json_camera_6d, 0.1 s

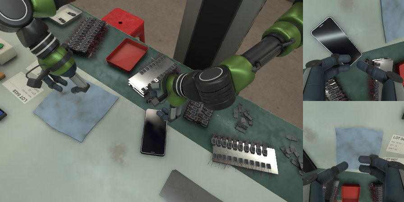R -232 -31 588, -8 54 84, -93 -34 13, 21, tips 0 -20 130, 12 19 130, -12 18 131. L 19 25 648, -35 48 80, -58 -78 22, 12, tips 0 15 129, 12 -14 130, -12 -14 130. Camera 621, 9 -54 -84
{"right": {"position": [-0.232, -0.031, 0.588], "rotation": [-0.357, 0.770, -0.529, -0.930, -0.344, 0.126], "gripper": 0.021, "thumb": [0.000, -0.020, 0.130], "index": [0.012, 0.019, 0.130], "middle": [-0.012, 0.018, 0.131]}, "left": {"position": [0.019, 0.025, 0.648], "rotation": [-0.735, 0.393, -0.553, -0.583, -0.783, 0.218], "gripper": 0.012, "thumb": [0.000, 0.015, 0.129], "index": [0.012, -0.014, 0.130], "middle": [-0.012, -0.014, 0.130]}}

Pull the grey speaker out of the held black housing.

{"right": {"position": [-0.232, -0.031, 0.588], "rotation": [-0.357, 0.770, -0.529, -0.930, -0.344, 0.126], "gripper": 0.022, "thumb": [0.000, -0.020, 0.130], "index": [0.012, 0.019, 0.131], "middle": [-0.012, 0.019, 0.131]}, "left": {"position": [0.030, 0.013, 0.667], "rotation": [-0.698, 0.514, -0.499, -0.681, -0.692, 0.239], "gripper": 0.012, "thumb": [0.000, 0.015, 0.129], "index": [0.012, -0.015, 0.131], "middle": [-0.012, -0.014, 0.131]}}
